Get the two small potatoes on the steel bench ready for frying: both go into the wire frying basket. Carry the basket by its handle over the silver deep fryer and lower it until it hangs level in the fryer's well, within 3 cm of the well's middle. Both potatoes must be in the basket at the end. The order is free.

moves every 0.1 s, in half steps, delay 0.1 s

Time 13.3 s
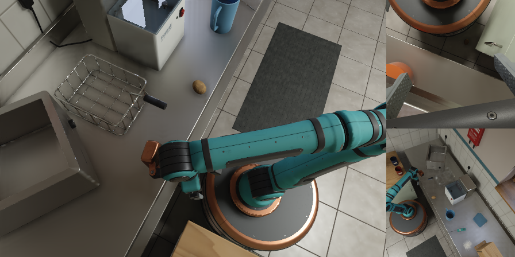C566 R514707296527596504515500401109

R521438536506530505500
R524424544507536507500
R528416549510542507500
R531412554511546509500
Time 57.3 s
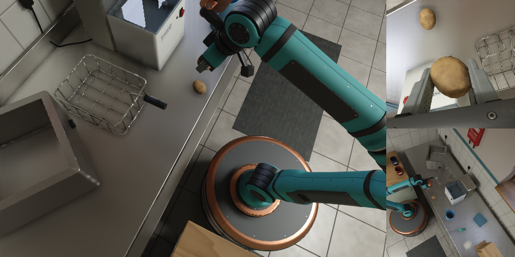C566 R513653366469592523442501419043

R352482493505478511500
R352492500503482510500
R354504506501484509500
R356516512501486509500
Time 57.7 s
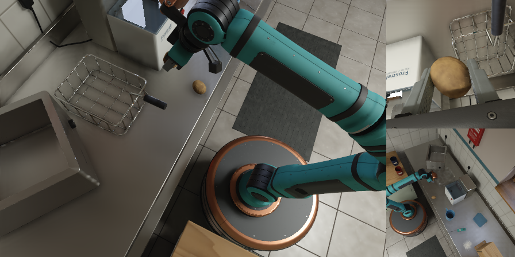C566 R489649364461589522453501412043

R358528515503486508500
R361538516502486506500
R364546516501486504500
R365554518501486504500
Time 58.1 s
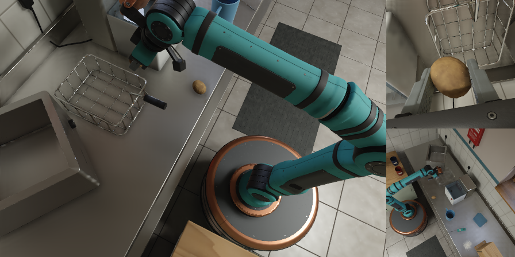C566 R466653365456588520460501408043

R369560520501488504500
R373566522501488504500
R378570521500490503500
R381576524501490502500
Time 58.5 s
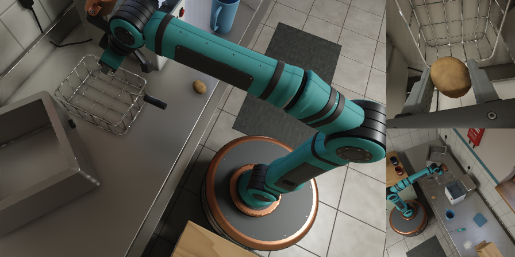C566 R444662368453587517467500406043

R390576525501492502500
R404570524501492502500
R424560520500494503500
R447544516
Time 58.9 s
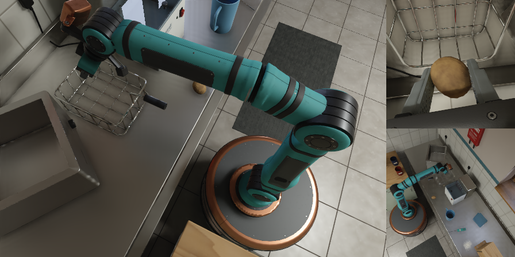C566 R425675372452587515472501404043

R467528512
R483514507
hold
hold
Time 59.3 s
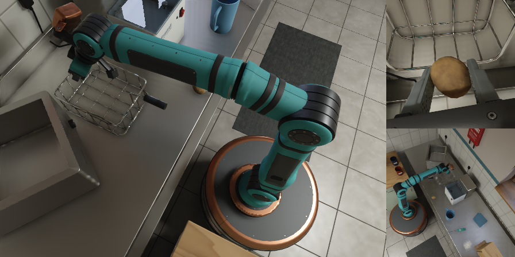C566 R417681374451586513473500404043

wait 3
R503496498
hold
hold
R504504499500502500500
R504516502500504500500
R503538508500510500500
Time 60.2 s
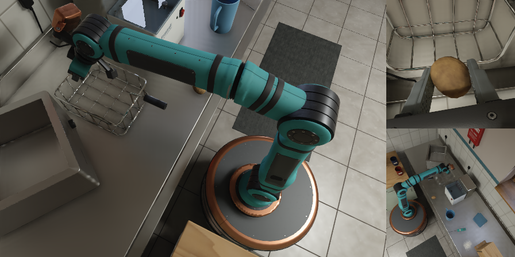C566 R417682374451586514473500404043

R504558512500516500500
R503576518500520500500
R503584518500522500500
R503580515502520499500
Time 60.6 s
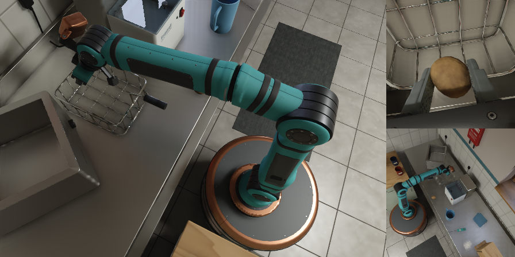C566 R417694377453586518463500407043

R503568510502514499500
R505554506502508499500
R504546502500504500500
R503538500
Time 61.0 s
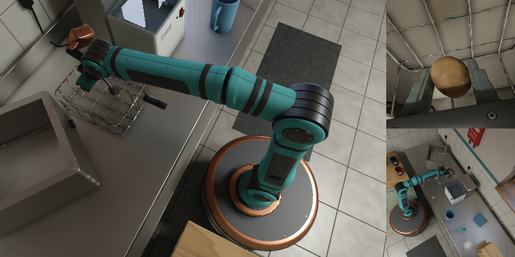C566 R417704379455587522457500410043

R502530499
R502516499
R503506500501500502522
hold
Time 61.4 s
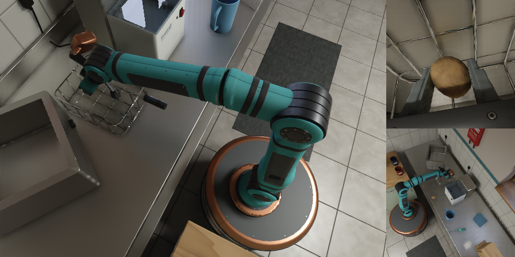C566 R417709379455587522457500410043

hold
hold
hold
hold
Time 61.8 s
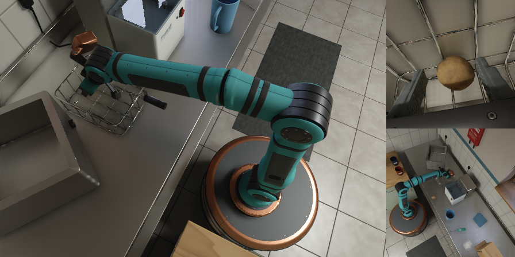C566 R417709379454586522457500410065

hold
hold
hold
hold
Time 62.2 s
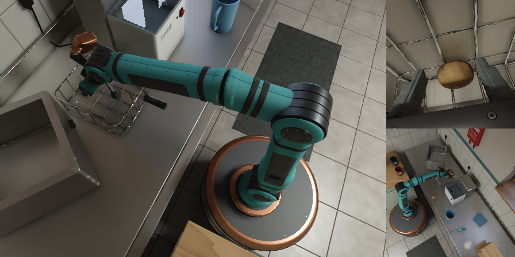C566 R417709379454586522457500410065

hold
hold
R502490499
R502478499
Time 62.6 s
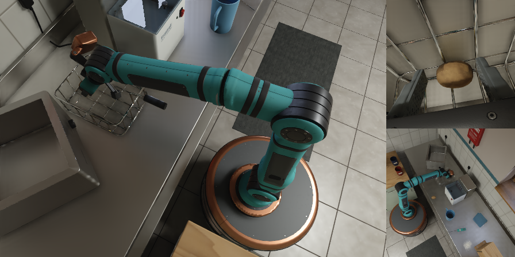C566 R417709379454586522457500410065

R502458499
R503436498500502500500
R505414496
R510398497500502500525
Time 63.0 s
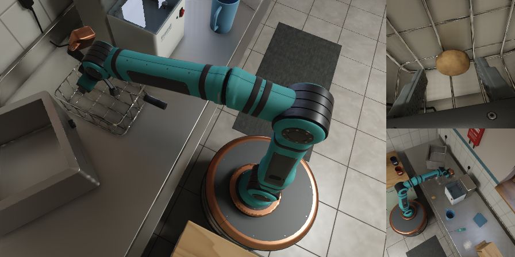C566 R417700379455586522456500410065

R528392497500504500500
R551396495500506500500
R582410490501508502500
R607424487502510503500
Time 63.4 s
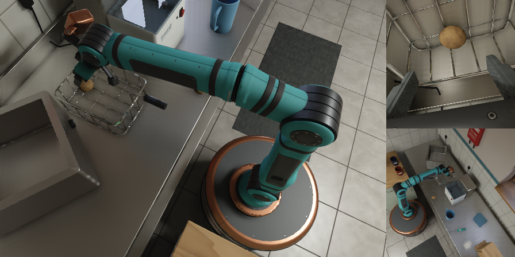C566 R422686378455586523454500411090

R626440486502512503500
R633448486502514503500
R636456486502514503500
R637460485502514503500
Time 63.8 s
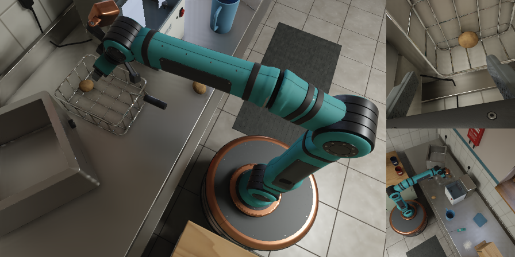C566 R444675376455585528447500415090

R640468486502514503500
R640478486504514502500
R642490485504516502500
R642500485504514502500
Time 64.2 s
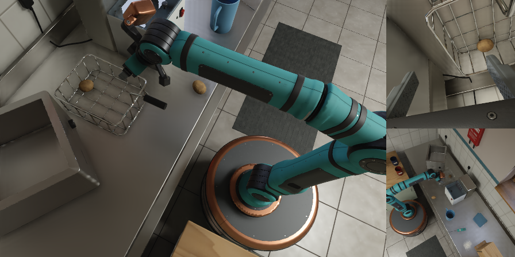C566 R464671375455584532442500419090

R642512485502514503500
R640524486502514503500
R636536486504514502500
R633544486504514502500
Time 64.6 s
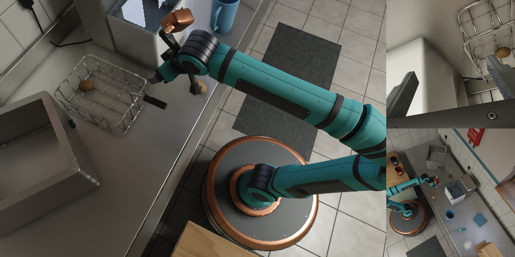C566 R487674373456582537435500424090

R630552485504514502500
R628556487502514503500
R625556489502514503500
R618554489502512503500
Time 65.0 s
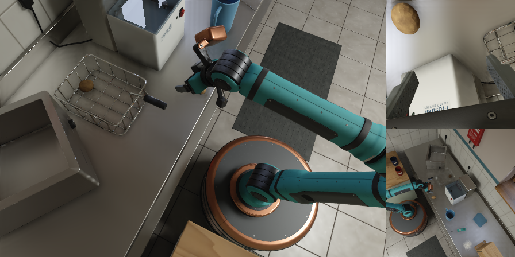C566 R508682371458580542430500429090

R603546490503512500500
R585538491503510500500
R561528496
R540520498500504500500
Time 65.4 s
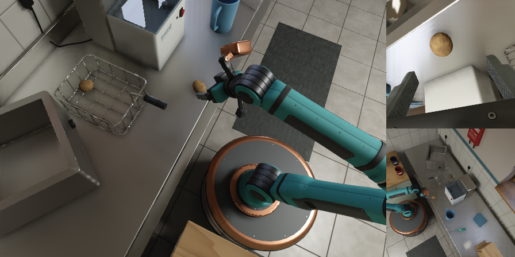C566 R525690369459579546425500434090

R522510499
hold
hold
hold
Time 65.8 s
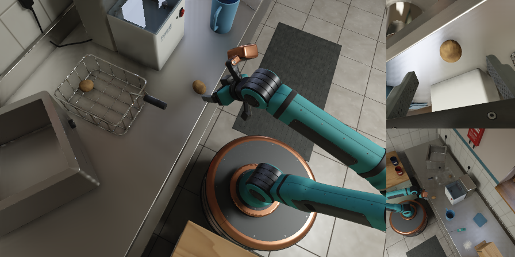C566 R528692369460579546425500434090

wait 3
R499500506
hold
hold
R500500503
hold
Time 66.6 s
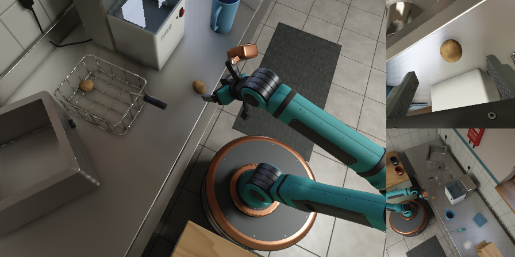C566 R528692369460579546425500434090

hold
R496506505500500500493
R492512513
R481526526
R472538540
R463550548
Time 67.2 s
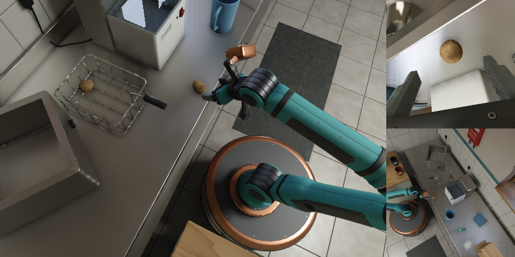C566 R527694371460579546425500434083

R460556554
R463556548
R469550542
R475546533
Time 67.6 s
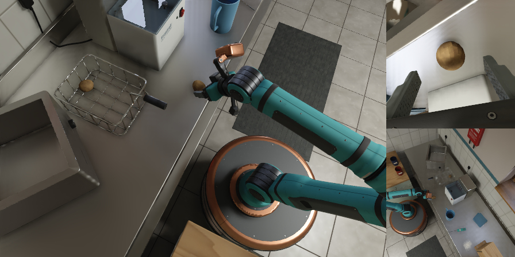C566 R521702379460579546425500434083

R478542531
R483538524
R487528519
R493516510
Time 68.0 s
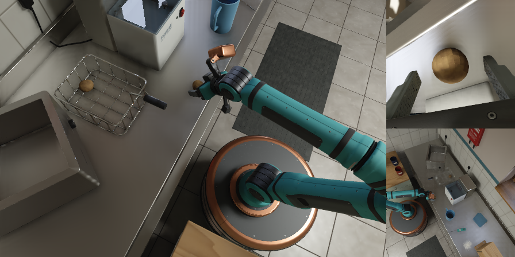C566 R516710384460579546425500434083

hold
hold
R501498502500500500492
hold
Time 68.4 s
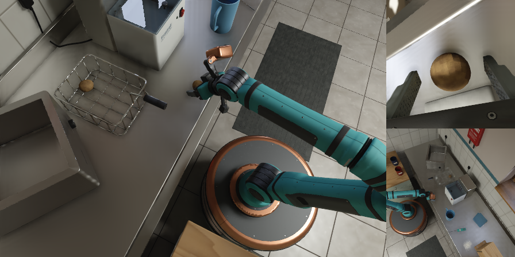C566 R515712385460579546425500434083

R501498502500502500492
hold
R500500500500500500492
hold
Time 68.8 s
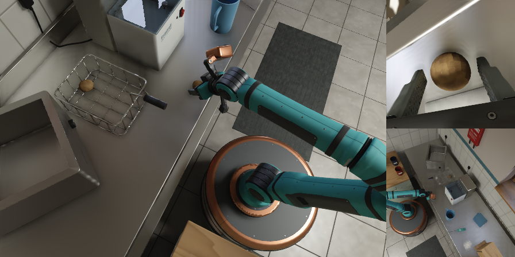C566 R515712385460579546424500435067

R501500502500500500492
hold
R503498500500500500492
hold
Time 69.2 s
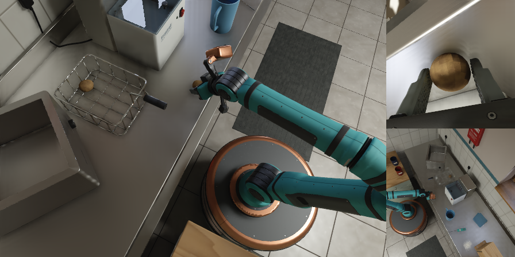C566 R515712385460579546424500435051

R500498500500500500492
hold
R501498502
hold
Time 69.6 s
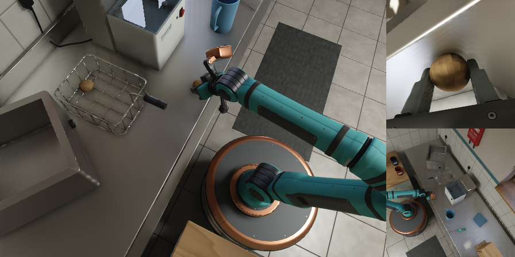C566 R515712385460579546424500435043

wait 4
R502498499
hold
hold
hold
R503490500
R501478502
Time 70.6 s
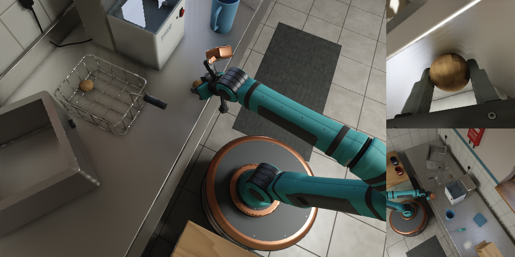C566 R515712385460579546424500435043

R498456501
R492438499
R478420496499500498500
R458412493496498498500
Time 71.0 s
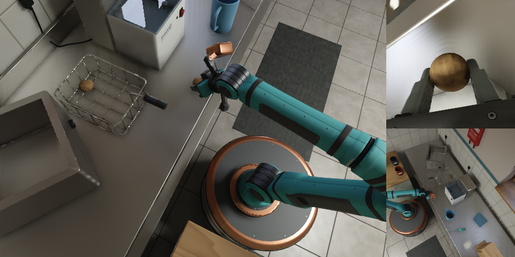C566 R515707385460579546424500435043

R429414490494498495500
R402424487491498494500
R382432484490498493500
R374438482490498493500
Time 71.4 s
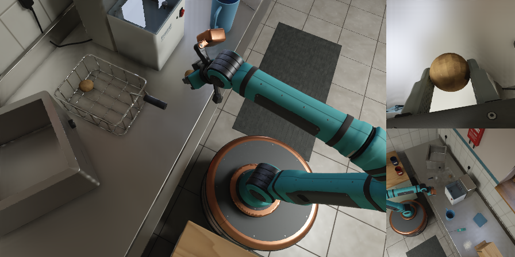C566 R505693383462581544425500434043

R370440480490496493500
R370442480490496493500
R372442479490496493500
R372442479490498493500
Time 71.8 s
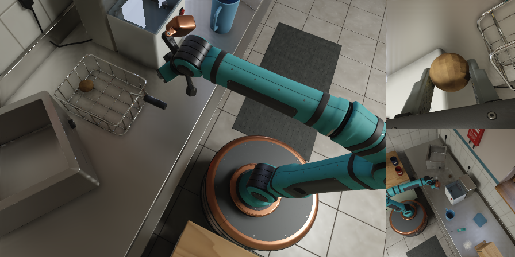C566 R484683380466585539425501433043

R372446479490498493500
R370452480490498493500
R367468480490498493500
R366488478489496491500
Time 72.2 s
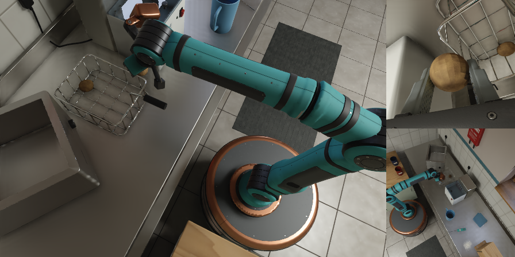C566 R463674376470589534426501432043

R370514477490496493500
R380536480490498493500
R401546482492498496500
R423548486494498495500
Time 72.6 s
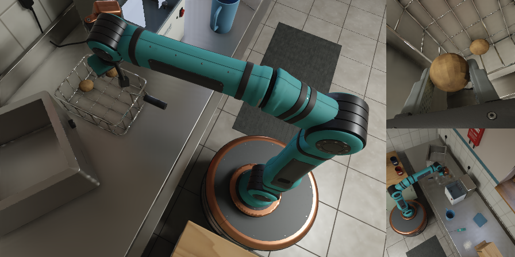C566 R438676372475593527427501431043

R449538490
R468526493
R485514496
R496504498498500501500
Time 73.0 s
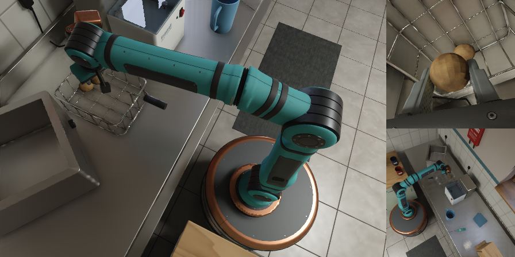C566 R430683371477594525428501431043

hold
hold
hold
hold
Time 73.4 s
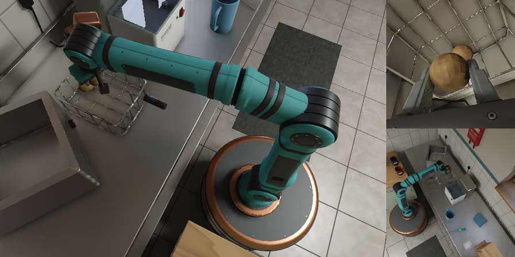C566 R429683370476594525428500431043

hold
R503496498
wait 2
R503504498
R503514498
R503536498
R503554498
R503574498
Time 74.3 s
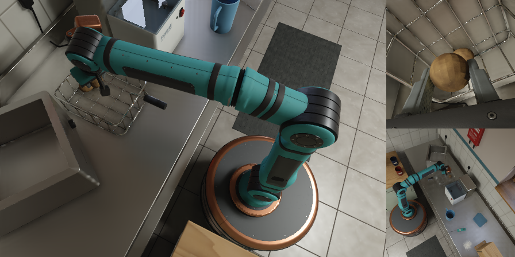C566 R429687370476594525428500431043

R503584498
R504580499
R504568499
R503556498
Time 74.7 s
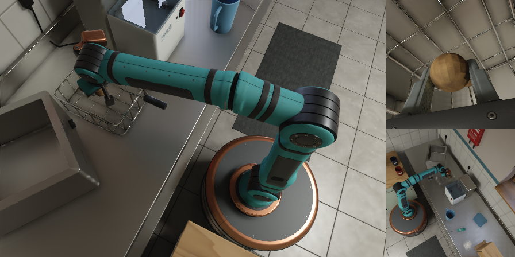C566 R429702370476594525428500431043

R503546498
R503538498
R502528499
R502516499
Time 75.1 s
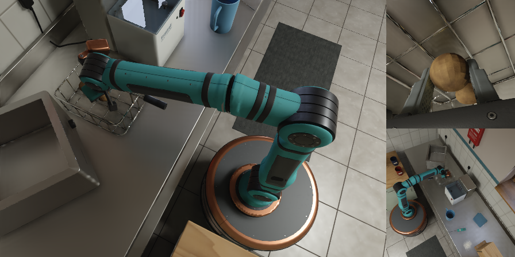C566 R429709370476594525428500431043

R502508499500498500522
hold
hold
hold
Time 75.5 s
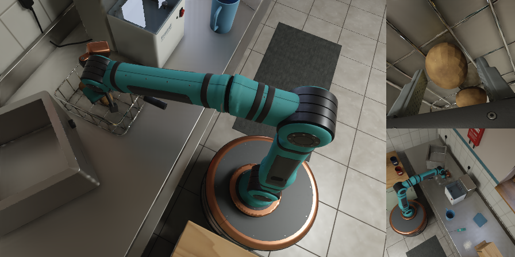C566 R429711370476594524429500430065

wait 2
R503488500
R504476499
R503456498
R503434498
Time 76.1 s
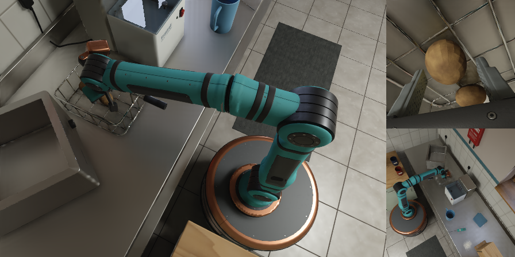C566 R429709370476594524429500430065

R505412496503502500500
R508394494504502499514
R522388482513500498500
R537388469523498494500
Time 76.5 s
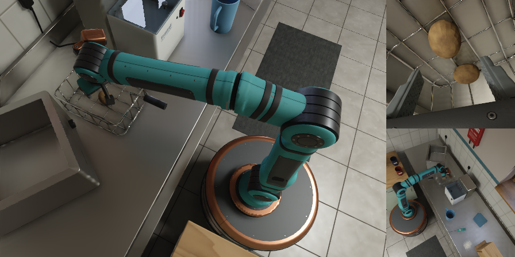C566 R430695370476594526428501431079

R555402456535498490500
R566418448541498488500
R571430441545498487500
R574438439547498486500
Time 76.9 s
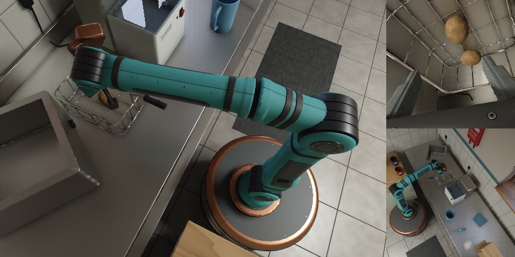C566 R438680363481588543429518431079

R573446437548498485500
R573452437548498485500
R574462435547498486500
R575468436547498486500
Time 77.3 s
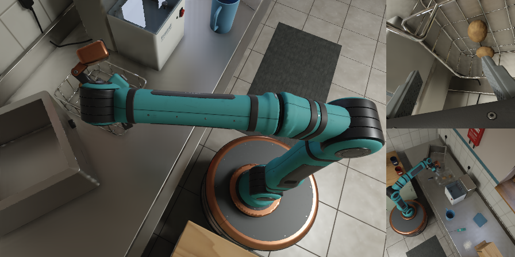C566 R450671353486574565433541438079

R574476435547498486500
R574484435547498486500
R574492435547498486500
R574500435547500486500
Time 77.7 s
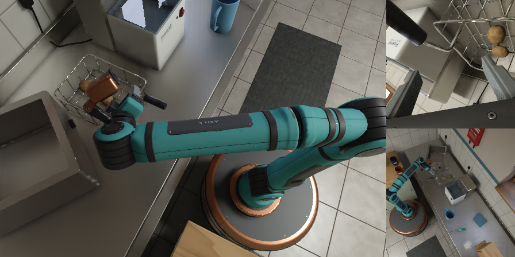C566 R464667341490552585438563454079

R574508435547500486500
R571514434547500486500
R569518435547498486500
R566518438544498486500
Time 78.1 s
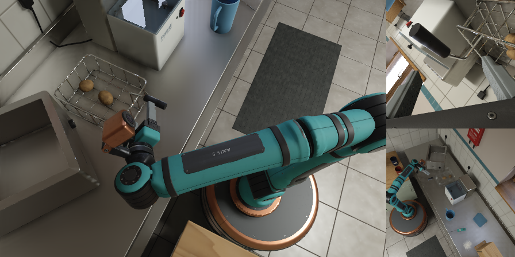C566 R474669331492531595442576470079

R559516445538500488500
R551514454532500489500
R535510467521500492500
R525508477514502495500
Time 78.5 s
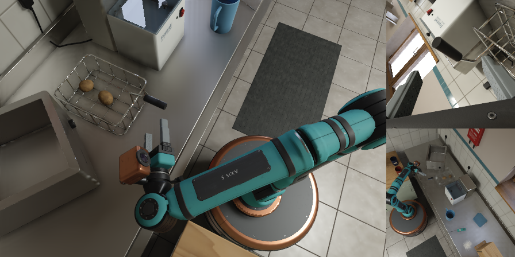C566 R483671322492510599448584487079

R513504488508502497500
hold
hold
hold
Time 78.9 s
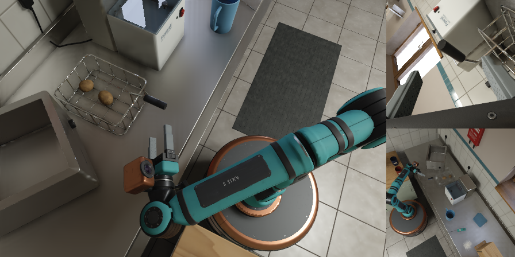C566 R485672320492505600449586492079

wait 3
R502500503
hold
hold
R501498502
hold
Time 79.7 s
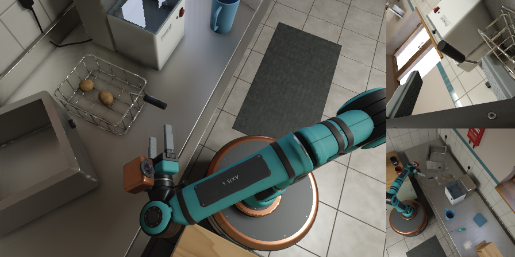C566 R485672320493505600449586492079

hold
R500498507500500500490
R498498518
R494496536
R491496553
R488496573498500501500
